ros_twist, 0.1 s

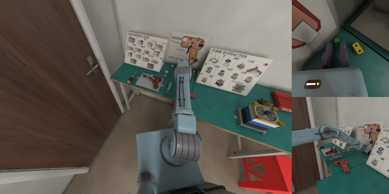R 759 -425 25, 28 -82 -50, -95 -32 0, 21. Head -9 55. Camera 11 174 688, 57 -9 -82, -15 -99 0

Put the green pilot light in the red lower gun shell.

twist: {linear: {x: 0.011, y: 0.008, z: -0.023}, angular: {x: 0.00, y: 0.00, z: 0.00}}
gripper: {position: 0.021}
head: {pan: 0.00, tilt: 0.00}
